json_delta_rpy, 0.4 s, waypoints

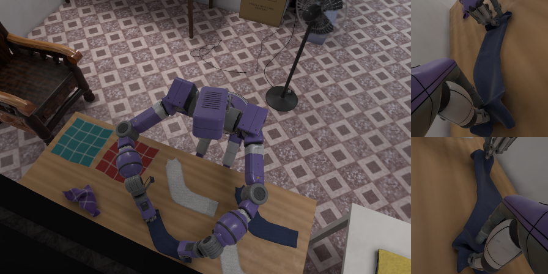R 595 -95 816, 0 0 -100, 60 80 0, 9, tips 15 29 125, 15 62 126, 7 43 74, -10 40 66. L 684 146 851, 20 4 -98, -18 98 0, 0, tips 15 -37 125, 17 -52 126, 6 -45 62, -10 -43 56. Base. Camera 826 286 2184, -47 -21 -86, -43 90 1

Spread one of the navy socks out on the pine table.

{"right": {"position": {"x": -0.2, "y": -0.3, "z": -2.4}, "rotation": {"roll": -0.2, "pitch": 0.2, "yaw": 0.0}, "grip": 0.00, "thumb": {"thumb_x": 0.1, "thumb_y": 7.8, "thumb_z": 0.1}, "index": {"index_x": 1.4, "index_y": -11.5, "index_z": -0.7}, "middle": {"middle_x": 0.0, "middle_y": 0.0, "middle_z": 0.1}, "ring": {"ring_x": 0.0, "ring_y": 0.0, "ring_z": 0.1}}, "left": {"position": {"x": 0.3, "y": 0.8, "z": -0.3}, "thumb": {"thumb_x": 2.9, "thumb_y": -25.6, "thumb_z": -10.1}, "index": {"index_x": 4.7, "index_y": 24.2, "index_z": -10.6}, "middle": {"middle_x": 0.0, "middle_y": 0.0, "middle_z": 0.4}, "ring": {"ring_x": 0.0, "ring_y": 0.5, "ring_z": 0.1}}, "base": {"forward": -0.7, "left": 0.0, "turn_left": 0.0}}
